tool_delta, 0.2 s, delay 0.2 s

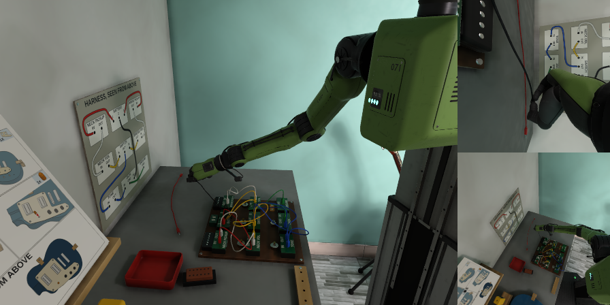R -151 562 1069, -48 64 60, -83 -10 -55, 0, tips 17 35 106, 19 55 108, 7 43 67, -10 41 59. Base. Camera 1412, -1 38 92, 100 2 0

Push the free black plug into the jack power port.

R492503488499500498501t500502498i500497498m500500500r500500501
